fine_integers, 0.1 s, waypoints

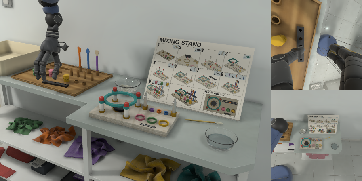R 615 15 73, -28 -16 -95, -82 -47 32, 80, tips 0 -52 177, 15 51 178, -15 51 178. Base. Camera 133 -1138 518, 62 68 -40, 75 -66 3
61480,1542,7268,24684,-14251,-2343,8012,0,-5192,17695,1517,5054,17810,-1517,5086,17822,0,0,0

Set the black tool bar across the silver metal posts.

61422,1503,5700,24638,-14356,-2277,8132,0,-5160,17693,1517,5040,17811,-1517,5077,17824,-1,-3,-6
